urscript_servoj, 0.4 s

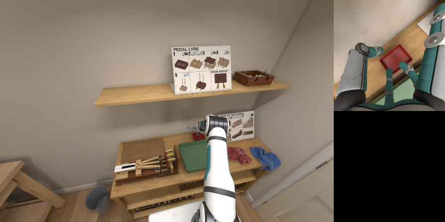R joints 25 65 72 -2 3 162, 781 -343 985, 57 -27 -78, -81 1 -59, 53, tips 0 -35 147, 112 -37 130, 20 27 146, -20 28 147, -111 -36 131. Torso joints 876. Base. Camera 29 166 1838, 79 -17 -59, -21 -98 0
servoj([0.4444, 1.1411, 1.2606, -0.0274, 0.0599, 2.8269])
rq_move(170)
set_thumb([0.000, -0.035, 0.147])
set_index([0.112, -0.037, 0.130])
set_middle([0.020, 0.027, 0.146])
set_ring([-0.020, 0.028, 0.147])
set_little([-0.111, -0.036, 0.131])
set_torso([0.876])
set_base([0.000, 0.000, 0.0000])

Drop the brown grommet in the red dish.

servoj([0.4458, 1.0191, 1.4941, -0.0017, -0.2250, 2.8006])
rq_move(137)
set_thumb([0.000, -0.045, 0.147])
set_middle([0.026, 0.036, 0.146])
set_ring([-0.026, 0.036, 0.147])
set_little([-0.113, -0.036, 0.129])
set_base([0.000, 0.000, -0.0001])
